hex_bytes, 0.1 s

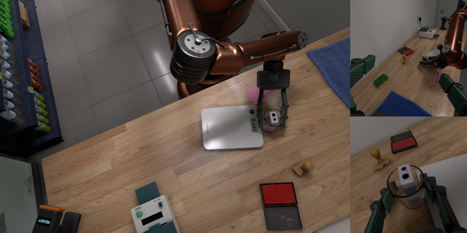R 248 783 276, 0 56 -83, -100 0 1, 61. L 547 475 502, -53 38 -75, -69 33 65, 138. Camera 842, -12 92 37, 99 13 0

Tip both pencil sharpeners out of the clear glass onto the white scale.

8007FE800800800800ACE7FF8007FF800800800000
